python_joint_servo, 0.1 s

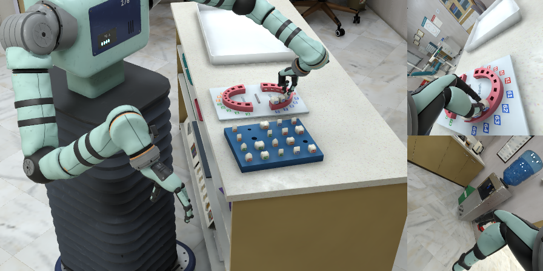R joints 20 23 1 116 57 -115 52, 475 -278 207, 0 0 -100, 100 0 0, 81, tips 13 -10 103, 18 89 104, 3 90 105. L joints 32 65 -50 63 120 -125 -141, 325 539 60, 0 0 -100, 99 -11 0, 0, tips 12 -30 104, 14 -46 105, 5 -37 57. Torso joints 319. Base. Camera 1051 -946 999, -49 66 -57, 81 59 0
right.servo_j([0.347, 0.400, 0.017, 2.021, 0.997, -2.012, 0.909])
right.gripper.move(0.081)
right.move_thumb(0.013, -0.010, 0.103)
right.move_index(0.018, 0.089, 0.104)
right.move_middle(0.003, 0.090, 0.105)
left.servo_j([0.566, 1.131, -0.868, 1.099, 2.099, -2.190, -2.460])
left.gripper.move(0.000)
left.move_thumb(0.012, -0.030, 0.104)
left.move_index(0.014, -0.046, 0.105)
left.move_middle(0.005, -0.037, 0.057)
torso.move(0.319)
base.move(0.000, 0.000, 0.000)

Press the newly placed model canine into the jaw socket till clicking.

right.servo_j([0.355, 0.397, 0.012, 2.014, 0.993, -2.015, 0.912])
left.servo_j([0.566, 1.090, -0.865, 1.041, 2.058, -2.168, -2.499])
left.move_thumb(0.013, -0.036, 0.103)
left.move_index(0.015, -0.038, 0.103)
left.move_middle(0.005, -0.037, 0.056)
